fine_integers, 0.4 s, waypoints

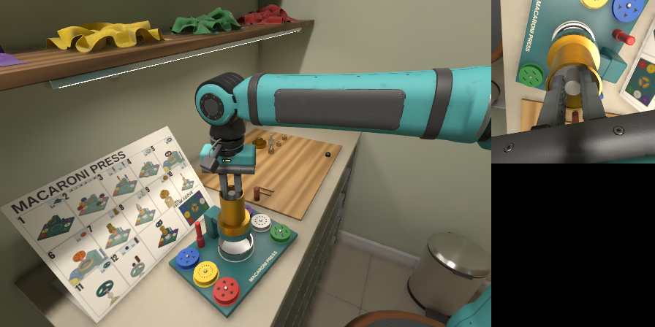R 585 21 195, 0 0 -100, 93 37 0, 17. Camera 337 404 559, 41 -75 -52, -89 -46 -4
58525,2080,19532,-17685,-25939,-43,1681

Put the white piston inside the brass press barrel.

58573,2022,18622,-17690,-25938,-39,0
